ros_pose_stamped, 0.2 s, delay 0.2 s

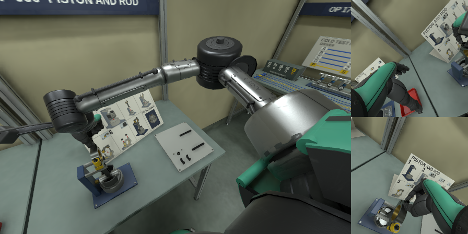R 462 36 234, 0 1 -100, 100 -1 0, 1, tips 15 36 124, 16 58 125, 6 44 64, -10 42 57, -22 41 51. L 401 271 312, 0 0 -100, -100 0 0, 96, tips 15 12 123, 21 -106 124, 4 -106 125, -13 -107 122, -28 -104 102. Base. Camera 89 -47 581, 63 -42 -65, -54 -84 2
right_pose: {position: {x: 0.4623, y: 0.0361, z: 0.2337}, orientation: {x: -0.710, y: -0.704, z: -0.004, w: 0.006}}
right_gripper: {position: 0.0007}
right_thumb: {thumb_x: 0.0147, thumb_y: 0.0356, thumb_z: 0.1241}
right_index: {index_x: 0.0160, index_y: 0.0582, index_z: 0.1252}
right_middle: {middle_x: 0.0064, middle_y: 0.0444, middle_z: 0.0641}
right_ring: {ring_x: -0.0102, ring_y: 0.0417, ring_z: 0.0566}
right_little: {little_x: -0.0215, little_y: 0.0408, little_z: 0.0514}
left_pose: {position: {x: 0.4012, y: 0.2706, z: 0.3121}, orientation: {x: 0.707, y: -0.707, z: -0.001, w: 0.000}}
left_gripper: {position: 0.0960}
left_thumb: {thumb_x: 0.0151, thumb_y: 0.0120, thumb_z: 0.1231}
left_index: {index_x: 0.0211, index_y: -0.1057, index_z: 0.1242}
left_middle: {middle_x: 0.0040, middle_y: -0.1062, middle_z: 0.1253}
left_ring: {ring_x: -0.0125, ring_y: -0.1069, ring_z: 0.1215}
left_little: {little_x: -0.0281, little_y: -0.1044, little_z: 0.1022}
base: {forward: 0.0000, left: 0.0000, turn_left: 0.000}

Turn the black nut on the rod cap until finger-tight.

right_pose: {position: {x: 0.4626, y: 0.0355, z: 0.2354}, orientation: {x: -0.912, y: -0.411, z: -0.002, w: 0.002}}
right_gripper: {position: 0.0000}
right_thumb: {thumb_x: 0.0174, thumb_y: 0.0527, thumb_z: 0.1179}
right_index: {index_x: 0.0189, index_y: 0.0418, index_z: 0.1184}
right_middle: {middle_x: 0.0064, middle_y: 0.0454, middle_z: 0.0631}
right_ring: {ring_x: -0.0102, ring_y: 0.0437, ring_z: 0.0556}
right_little: {little_x: -0.0215, little_y: 0.0418, little_z: 0.0504}
left_pose: {position: {x: 0.4012, y: 0.2705, z: 0.3123}, orientation: {x: 0.707, y: -0.707, z: 0.000, w: 0.000}}
